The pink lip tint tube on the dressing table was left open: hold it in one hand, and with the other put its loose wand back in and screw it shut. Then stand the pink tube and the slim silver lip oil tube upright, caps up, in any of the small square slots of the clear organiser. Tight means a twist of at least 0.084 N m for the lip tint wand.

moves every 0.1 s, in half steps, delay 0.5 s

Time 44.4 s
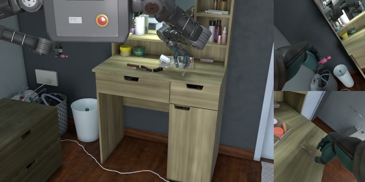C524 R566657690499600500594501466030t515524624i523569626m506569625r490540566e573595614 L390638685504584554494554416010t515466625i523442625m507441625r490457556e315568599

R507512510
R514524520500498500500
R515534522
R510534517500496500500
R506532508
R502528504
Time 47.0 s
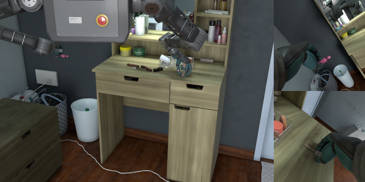C524 R569668693499600500594501466021t516527625i524564626m506564625r490540566e569597617 L390638685504584554494554416010t515466625i523441625m507441625r490457556e315568599

Rt501509497i499497498m500497498r500500499
Rt501517494i499494497m500494496r500500497
Rt502521492i498491496m500492495
Rr500500497
Ri498490496m499491496r500500497
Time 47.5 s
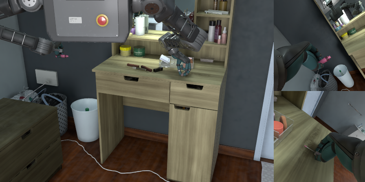C524 R569668693500600500594500465013t515530626i524558626m506558626r490540566e569597617 L390638685504584554494554416010t515466625i523441625m507441625r490457556e315568599

Rt501518494
Rr500500497
hold
R500500500r500501497 L503500501
R500490500 L513500505502504499500
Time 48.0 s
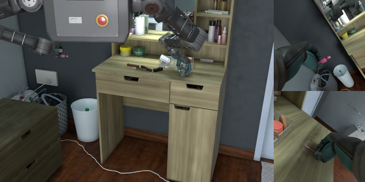C524 R569668693500600500594500465010t516533624i523558625m507558625r490540562e569598617 L390638685504584554494554416010t515466625i523441625m507441625r490457556e315568599

R500476500 L528500509505510497500
R500460500t502519494r500501498 L542500513510516498500
R499452503500496500500 L552500515512518497500
R494452507498486505500 L560500520514522496500
R486458513496474511500 L570500522514524496500
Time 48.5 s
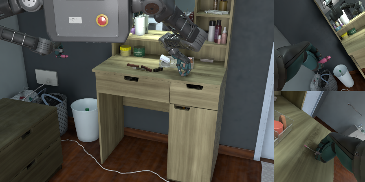C524 R569668693500600500594500465010t515533624i524558625m506558625r490541558e569597617 L391638685505584554493555417010t515466625i523441625m507441625r490457556e315569599

R481470516496464515500 L576502526515526495500
R477480517495456518500 L583502527515526495500
R476486520495450522500e521478492 L588504527514526496500
R474484524495444522500e520476495 L592504527512524497500
R469482523494442525500e518478496 L595504528510522498500
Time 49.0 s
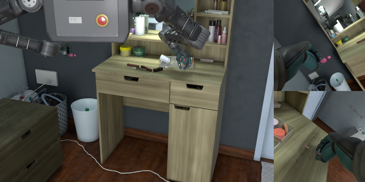C524 R567657694496600499597503474010t515533624i524558625m506558625r490542556e573594616 L405637690517578561481563425010t515466625i523441625m507441625r490457556e319580600

R464484522494442525500 L594506526505518497500
R455484517494442525500 L593508525504516500500
R446482512493442523500 L593508525503514501500
R432482506491440524500 L593510523501510502500
R419484501490442525500 L590510522496508502500i498512495
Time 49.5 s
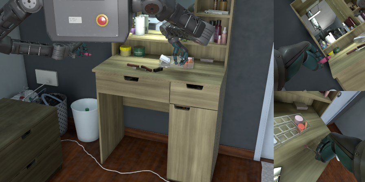C524 R560652698482598489596520517010t515533624i524558625m506558625r490542556e577589614 L428638697532570564469572438010t515466625i523441625m507441625r490457556e330596605

R401486487491448522500 L585512520495506503500
R393488475492458519500 L579510518493502503500
R395492465492470515500 L571512515493500503500
R405496463492482511500e484512512 L567512510493500503500
R415498469493488508500 L558510510493498503500
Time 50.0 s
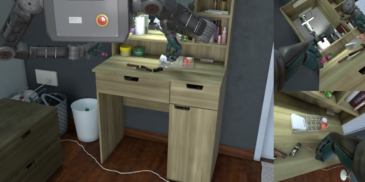C524 R545648700472591470570541559010t515533624i524558625m506558625r490542556e578588616 L452640703538569561462572442010t515466625i523441625m507441625r490457556e346608616

R424498479494492505500 L551508509493498503500
R437498497 L545506510495498503500
R446498512498498501500 L537506509495500503500
R461498521 L534506506496500502500
R471500518 L527504505496500502500
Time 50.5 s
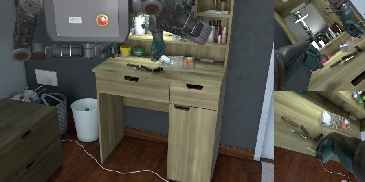C524 R520645692471585457548552571010t515533624i524558625m506558625r490542556e573591619 L470643707537574556459567438010t515466625i524441625m507441625r490457556e360611626

R485502509
R493500503 L504500500
hold
hold
hold
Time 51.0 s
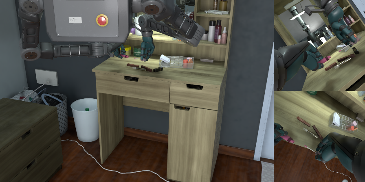C524 R508645693471584454546554571010t515533624i524558625m506558625r490542556e566594625 L479645709535577554458564435010t515466625i524441625m507441625r490457556e368612631

R496500502501500502500
R490498502
R485498505501500502500 L500500500
R486498507
R487498506501500502500
R489498505
R490498502
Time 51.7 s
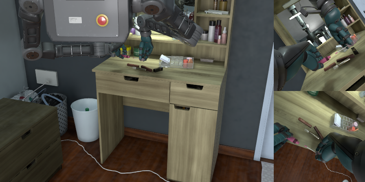C524 R506645694471584455545554571010t515533624i524558625m506558625r490542556e565594625 L480645709535577553458563435010t515466625i524441625m507441625r490457556e369612632

hold
Li498512496m498512494
hold
hold
hold
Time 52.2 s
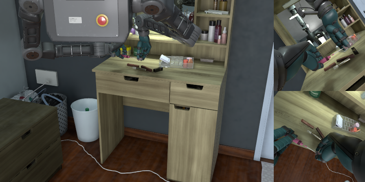C524 R503644695470584455545554571010t515533624i524558625m506558625r490542556e563595627 L480645709535577553458563435010t515466625i524441625m507441625r490457556e369612632

R498500501500502500500
R496500502
R493500503
R492500506
R494502505
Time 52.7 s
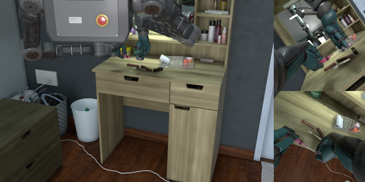C524 R502644695470584455545554571010t515533624i524558625m506558625r490542556e563595627 L480645709535577553458563435010t516466625i524441626m505441625r490457556e369612632

hold
R498500501
hold
hold
R503498496t504519493i499491497r500501500
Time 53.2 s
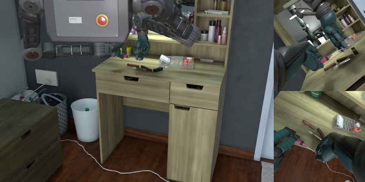C524 R501644696469584455545554571010t514533624i524558625m506558625r490542556e562595628 L480645709534577553458563435010t515466625i524441626m505441625r490457556e369612632

R508500494
R508500494
hold
hold
Lt502475490
hold
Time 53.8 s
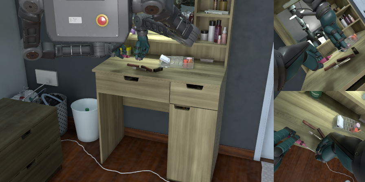C524 R502644696469584455545554571010t516533624i524558625m506558625r490543556e562595627 L480645709535577553458563435010t516466625i524441626m505441625r490457556e369612632

R503500501500498500500
R504500505
R503498505500496500500
R498498505
R494500505
R494502505
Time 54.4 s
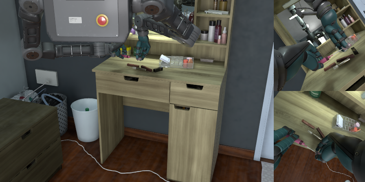C524 R502644695469584455545554571010t516533624i524558625m506558625r490543556e563595627 L480645709535577553458563435010t515466625i524441626m505441625r490457556e369612632

R495500503
R496500502
hold
Lt501475490i498513495m500511495
hold
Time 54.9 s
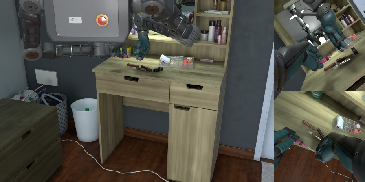C524 R502644697470584455544554572010t516533624i524558625m506558625r490543556e562595628 L480645709535577553458563435010t515466625i524441626m505441625r490457556e369612632

hold
R495500504503498501500
R491500509
R484500512501496502500
R478500515
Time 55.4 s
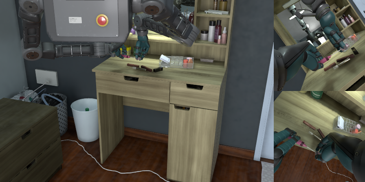C524 R501644697470584455544554572010t516533624i524558625m506558625r490543556e561595628 L480645709535577553458563435010t515466625i524441625m505441625r490457556e369612632

R478500515501496502500
R482500513
R488500508
R494500505i497489496
R496500502
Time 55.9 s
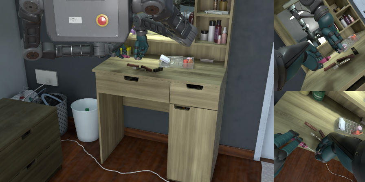C524 R498644699470584455542554573010t516533624i524558625m506558625r490543556e559595630 L480645709535577553458563435010t514466625i524441625m505441625r490457556e369612632

hold
hold
R495502503
R489504505
R486502507
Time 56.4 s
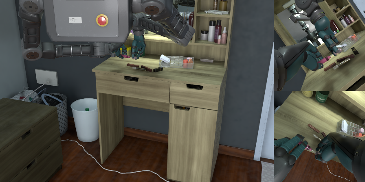C524 R496644701470584455541554574010t516533624i524558625m506558625r490543556e557595632 L480645709535577553458563435010t514466625i524441625m505441625r490457556e369612632

R488500508
R490500507
R490500507
R491500504
R493500503t501518494
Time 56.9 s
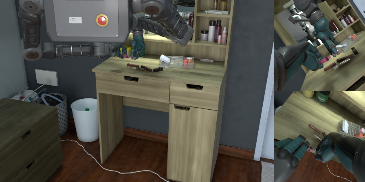C524 R494645702470584455541554574010t516533624i523558625m506558625r490543556e555595633 L480645709535577553458563435010t514466625i524441625m505441625r490457556e369612632

hold
hold
hold
R496500502
hold
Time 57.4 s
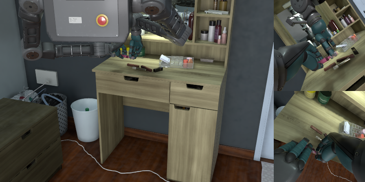C524 R491645703470584455541554574010t515533624i523558625m506558625r490543556e553595635 L480645709535577553458563435010t514466625i524441625m505441625r490457556e369612632

R495500504
Re499494507 Lt504475490i497513495
R496498502
hold
hold
hold
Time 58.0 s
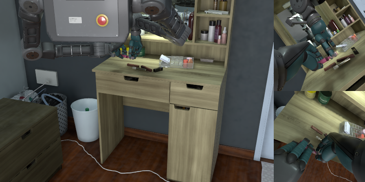C524 R491645703470584455541554574010t514533624i523558625m506558625r490543556e552595635 L480645709535577553458563435010t514466624i524441625m505441625r490457556e369612632

R500500500t504519494i499490497
R501500497
hold
R498500496
R496500497
R496500497
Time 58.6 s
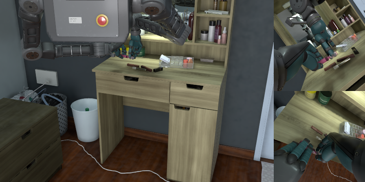C524 R491645704471584455541554574010t514533624i523558625m506558625r490543556e553595635 L480645709534577553458563435010t514466624i523441625m505441625r490457556e369612632

R497500499
R498500501
R497500504
hold
hold
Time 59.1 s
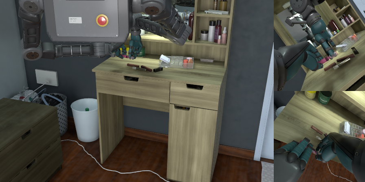C524 R491645703470584455541554574010t515533624i524558626m506558625r490543556e553595635 L480645709535577553458563435010t514466624i523441625m505441625r490457556e369612632

hold
R501500497
R506500495
R510500493
R510500493
R507500497
hold
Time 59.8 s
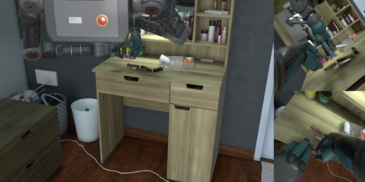C524 R491645703470584455541554574010t515533624i524558626m506558625r490543556e553595635 L480645709534577553458563435010t514466624i523441625m505441625r490457556e369612632

hold
Ri497489496m500492497
hold
hold
R498500501
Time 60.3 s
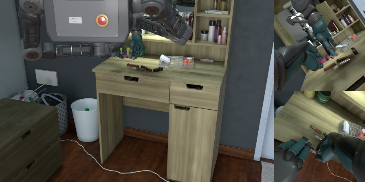C524 R493645702470584455541554574010t516533624i524558626m506558625r490543556e554595634 L480645708535577553458563435010t514466625i523441625m505441625r490457556e369612632

R497498504
hold
hold
hold
hold
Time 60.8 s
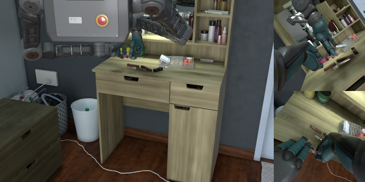C524 R493645702470584455541554574010t516533624i523558626m507558625r490543556e554595634 L480645709535577553458563435010t514466625i523441625m505441625r490457556e369612632

R500500500
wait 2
R498498501t501518494m499491496
R495498503
hold
R495500503
R496500502
R496500502
R496500502
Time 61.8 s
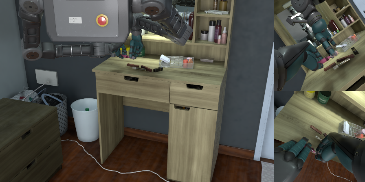C524 R492644703470584455541554574010t516533624i523558626m507558625r490543556e554595635 L480645709535577553458563435010t514466625i523441625m505441625r490457556e369612632

hold
hold
hold
R502500499
R504500498
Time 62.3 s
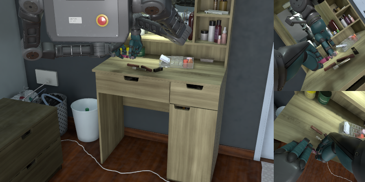C524 R491644703470584455541554574010t515533624i523558626m506558625r490543556e553595635 L480645709535577553458563435010t514466625i523441625m505441625r490457556e369612632

hold
R502502499
hold
R500504500
hold
L500500500
R498498501
